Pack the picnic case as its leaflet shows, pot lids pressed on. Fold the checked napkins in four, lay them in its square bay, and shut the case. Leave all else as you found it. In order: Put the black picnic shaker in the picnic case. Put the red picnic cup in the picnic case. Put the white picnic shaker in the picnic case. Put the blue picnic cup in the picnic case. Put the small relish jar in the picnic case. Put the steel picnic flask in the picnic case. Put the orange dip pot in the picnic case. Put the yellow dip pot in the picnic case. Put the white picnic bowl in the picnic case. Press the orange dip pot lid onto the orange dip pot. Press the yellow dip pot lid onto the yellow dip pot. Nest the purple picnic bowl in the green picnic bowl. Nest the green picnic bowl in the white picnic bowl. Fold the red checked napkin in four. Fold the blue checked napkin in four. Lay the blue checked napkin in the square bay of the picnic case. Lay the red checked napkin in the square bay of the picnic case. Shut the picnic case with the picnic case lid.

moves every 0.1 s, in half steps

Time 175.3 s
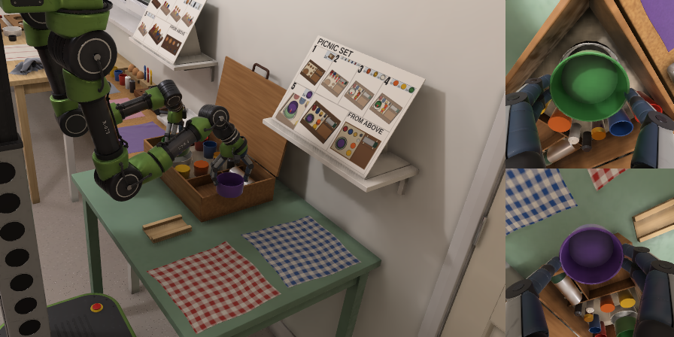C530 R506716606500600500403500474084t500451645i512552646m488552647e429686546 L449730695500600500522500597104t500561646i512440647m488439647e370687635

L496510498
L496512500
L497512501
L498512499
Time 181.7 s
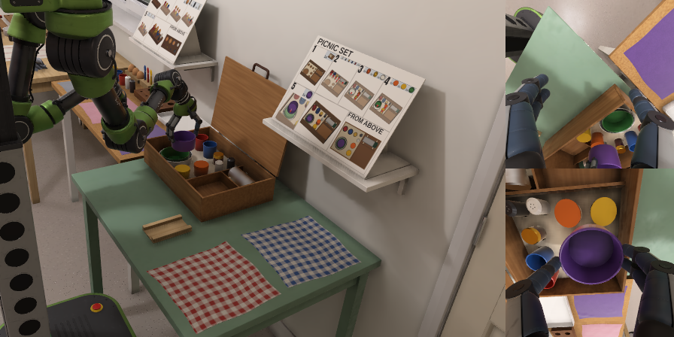C530 R459715679499600500419500442084t500451645i512552646m488552647e426672585 L396716681500600500530500595118t500568646i512433647m488433647e334682603

hold
hold
hold
R494500506501498498500
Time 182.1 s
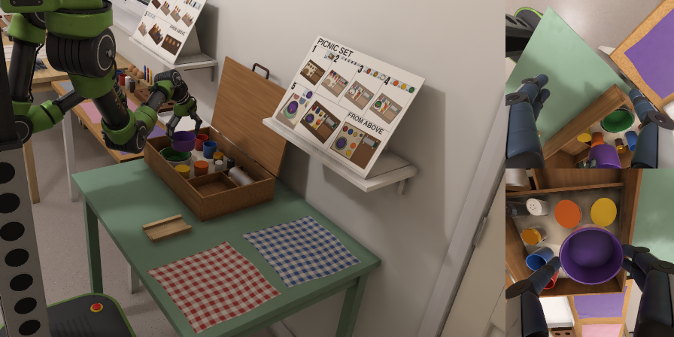C530 R459715678499600500419500442084t500451645i512552646m488552647e426672584 L396716681500600500530500595118t500568646i512433647m488433647e333682603

R490500515
R483500523501496498500
R480500528500496500500
R477502535500494500500
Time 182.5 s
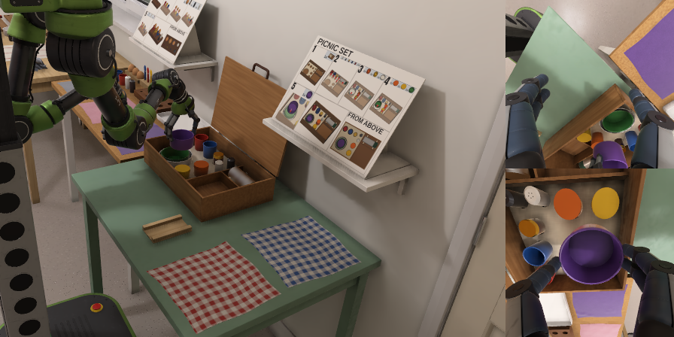C530 R457716682500600500420500440084t500451645i512552646m488552647e426670587 L396716681500600500530500595118t500568646i512433647m488433647e333682603

R472504544500494500500
R467510548501492498500
R465518552501492498500
R470530543
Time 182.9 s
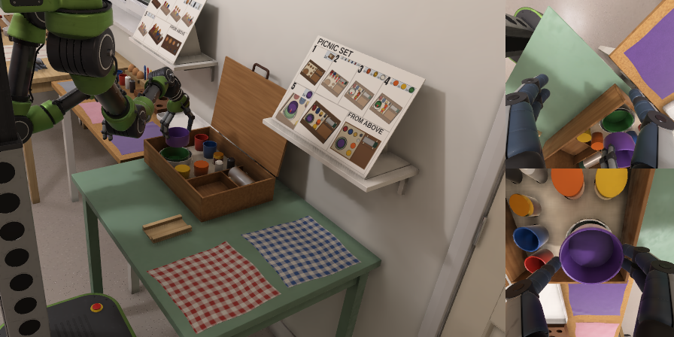C530 R452718691501600500423501437084t500451645i512552646m488552647e424665595 L396716681500600500530500595118t500568646i512433647m488433647e333682603

R480542528500496500500
R489544512
R496542503
R498534499
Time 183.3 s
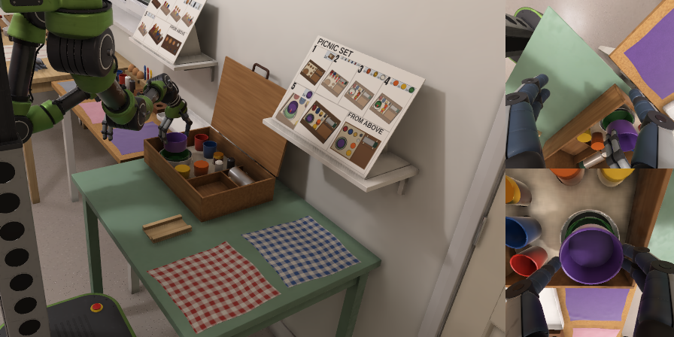C530 R449726696501600499424500435084t500451645i512552646m488552647e424661599 L396716681500600500530500595118t500568646i512433647m488433647e333682603

R499528497
R499516497
hold
hold
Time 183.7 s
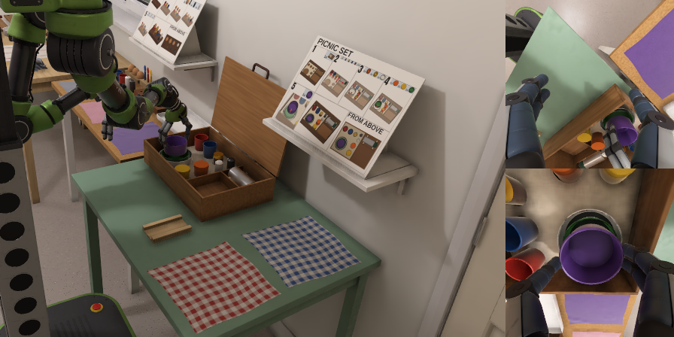C530 R449730696501600500424500435084t500451645i512552646m488552647e424660600 L396716681500600500530500595118t500568646i512433647m488433647e333682603

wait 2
R499500497
R501506498
R503508499
R504510497
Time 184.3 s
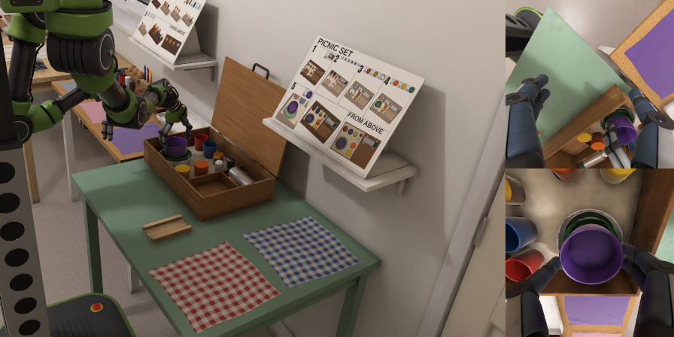C530 R449731696501600500424500435084t500451645i512552646m488552647e424660600 L396716681500600500530500595118t500568646i512433647m488433647e333682603

R501510498
R499512497
R499512497
R499512497
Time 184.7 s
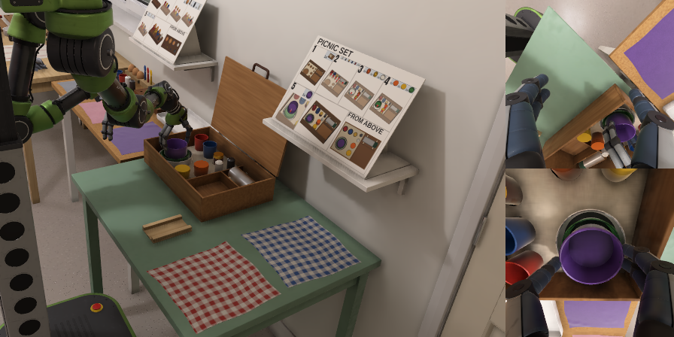C530 R449734696501600500424500435084t500451645i512552646m488552647e424659601 L396716681500600500530500595118t500568646i512433647m488433647e333682603

R501510498
R501510498
R499510497
R499510497
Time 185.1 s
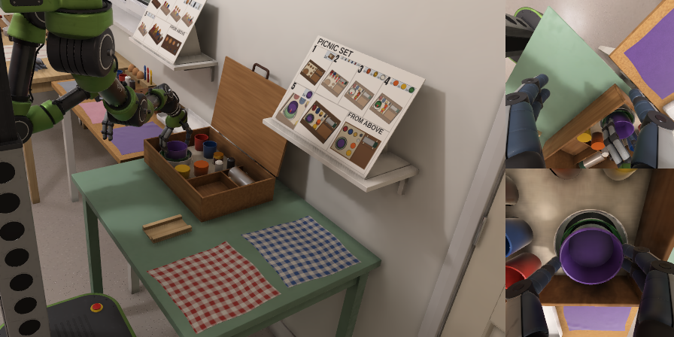C530 R450736696501600500424500435084t500451645i512552646m488552647e424659601 L396716681500600500530500595118t500568646i512433647m488433647e333682603

R499510497
R499512497
R499512497
R499510497
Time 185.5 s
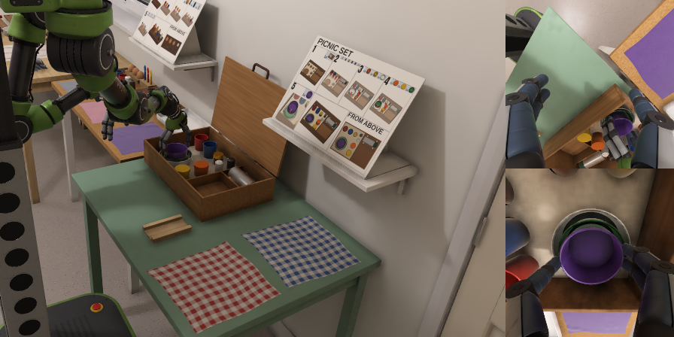C530 R449738696501600500424500435084t500451645i512552646m488552647e424657602 L396716681500600500530500595118t500568646i512433647m488433647e333682603

R499508497
R499506497
R499504497
hold
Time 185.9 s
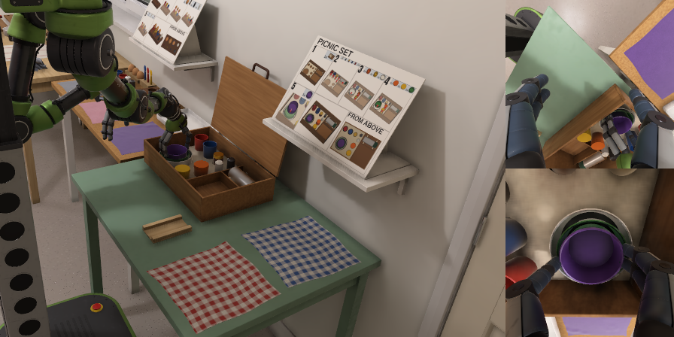C530 R449740696501600500424500435084t500451645i512552646m488552647e424657603 L396716681500600500530500595118t500568646i512433647m488433647e333682603

hold
Rt500514500i500488500
Rt500507500i500494500m500495500
Rt500499500i500501500m500501500
Rt500498500i500502500m500502500
Rt500497500i500503500m500503500
Rt500497500i500503500m500504500
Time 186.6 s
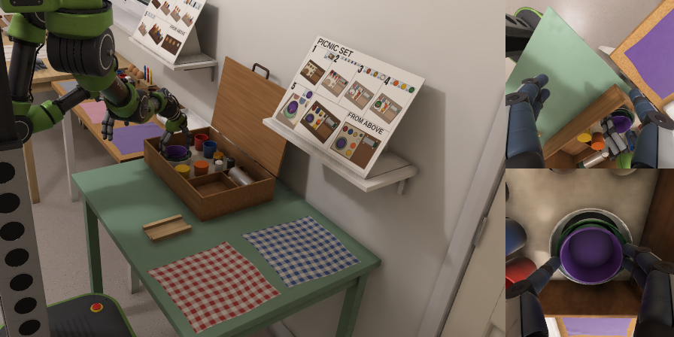C530 R449740696501600500424500435089t500448645i512554646m488554646e424656603 L396716681500600500530500595118t500568646i512433647m488433647e333682603

Rt500493500i500505500m500506500
Rt500495500i500502500m500503500
Rm500499500
Ri500499500m500498500
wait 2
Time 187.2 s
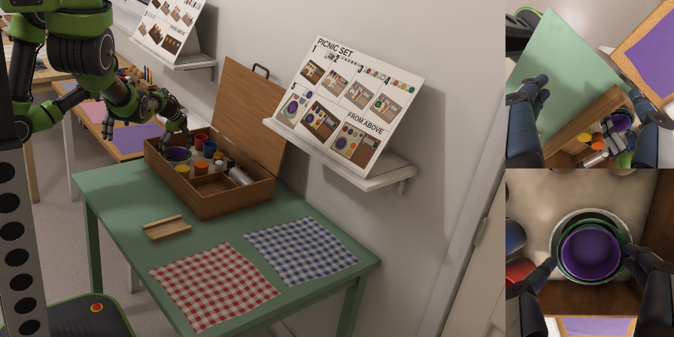C530 R449740696501600500424500435097t500442645i512557646m488557646e424656603 L396716681500600500530500595118t500568646i512433647m488433647e333682603

R501488498
R499478497
R499468497
R499462497
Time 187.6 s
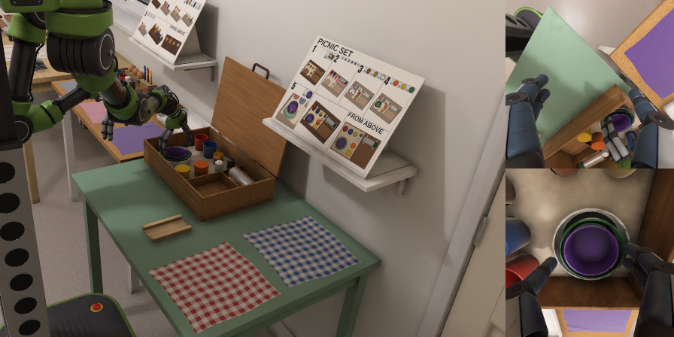C530 R449736696501600500424501435097t500442645i512557646m488557646e424658602 L396716681500600500530500595118t500568646i512433647m488433647e333682603

R500454496
R500444496
R502432496502502501500
R506426494503508504500
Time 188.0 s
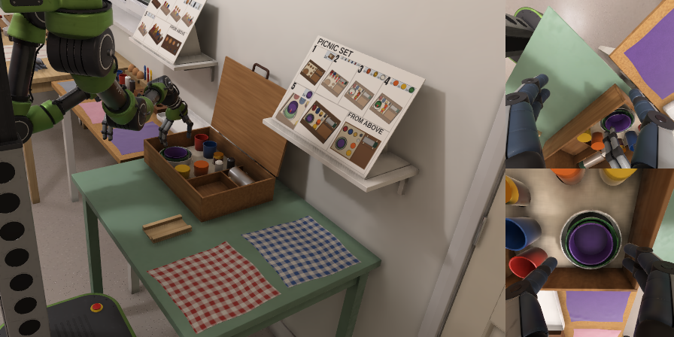C530 R450726696500600501423501436097t500442645i512557646m488557646e424661599 L396716681500600500530500595118t500568646i512433647m488433647e333682603

R518434487508522511500
R532452479513536518500
R542476473517546523500
R546490473519550524500
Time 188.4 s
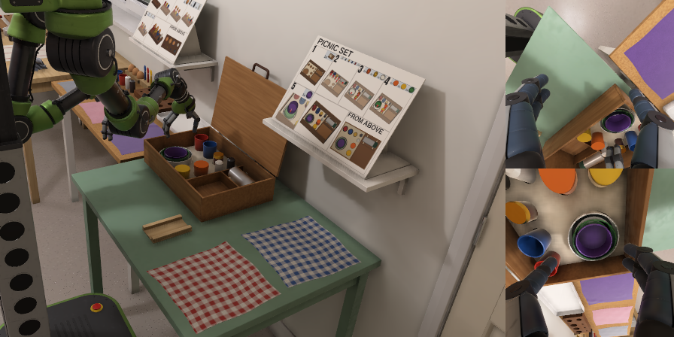C530 R454719693492599508413497451097t500442645i512557646m488557646e427665595 L396716681500600500530500595118t500568646i512433647m488433647e333682603

R547500471519552524500
R549502472519552524500
R550502470519552524500
R550500470520552522500
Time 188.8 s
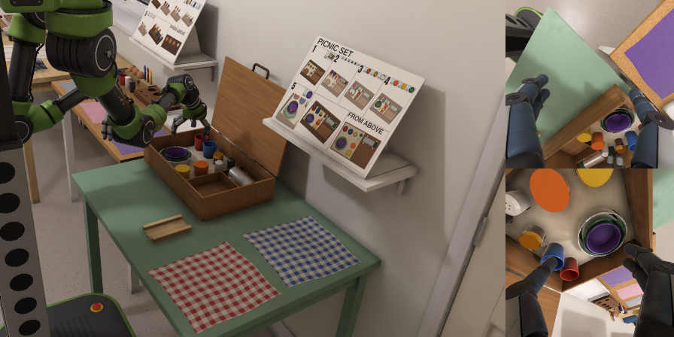C530 R464719688482595527402486485097t500442645i512557646m488557646e431669588 L396716681500600500530500595118t500568646i512433647m488433647e333682603

R552498467520552522500
R555496466520554522500
R556494464520554522500
R557494462521554520500
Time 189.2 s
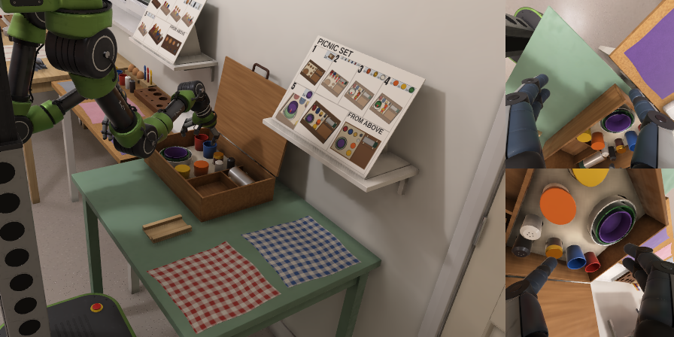C530 R474718682482587545405472515097t500442645i512557646m488557646e434673581 L396716681500600500530500595118t500568646i512433647m488433647e333682603

R558492461519554519500
R558492459519554519500
R559490454519554519500
R558490452520554518500
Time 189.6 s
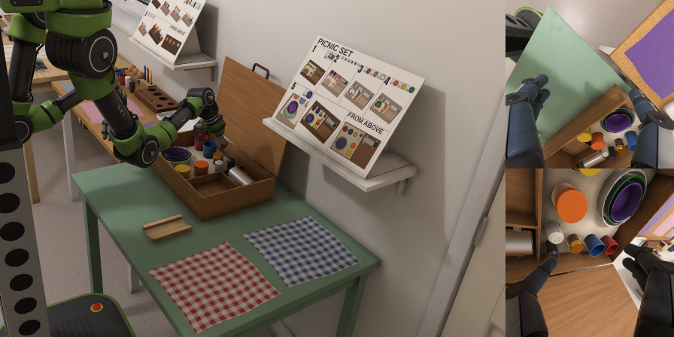C530 R483717676489580559417460539097t500442645i512557646m488557646e436676574 L396716681500600500530500595118t500568646i512433647m488433647e333682603

R558490447520554518500
R559488445520554518500
R559488441518554517500
R558488438518554517500
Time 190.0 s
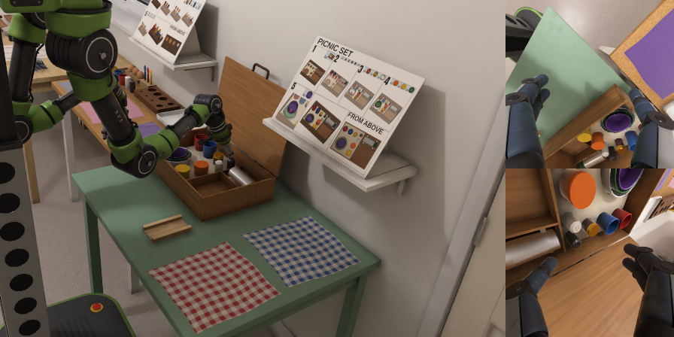C530 R496714665505570571442444559097t500442645i512557646m488557646e436680566 L396716681500600500530500595118t500568646i512433647m488433647e333682603

R557488436518556517500
R555488432518556517500
R553488426518556517500
R551488423518556517500
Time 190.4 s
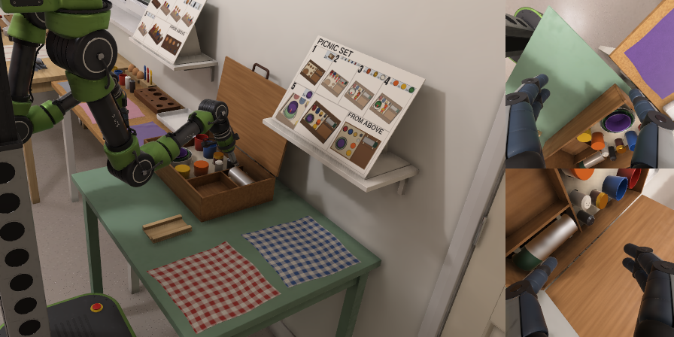C530 R506712653524563574472431567097t500442645i512557646m488557646e435682559 L396716681500600500530500595118t500568646i512433647m488433647e334682603

R549488417517556516500
R547488416517556514500
R543490412516556513500
R539490410515556515500
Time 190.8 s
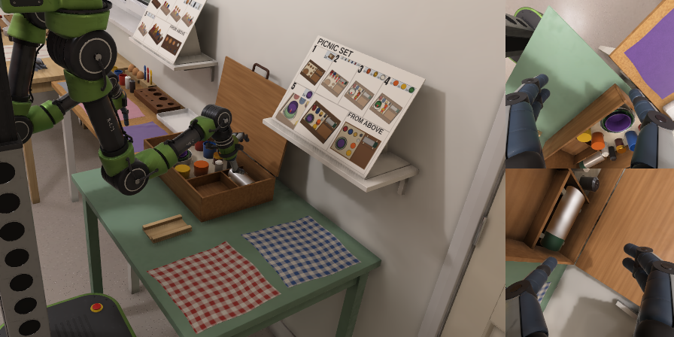C530 R515710637544558568502423564097t500442645i512557646m488557646e432685551 L396716681500600500530500595118t500568646i512433647m488433647e334682603

R534490407517556516500
R530492407515556515500
R525492411514552512500
R519492417512548511500
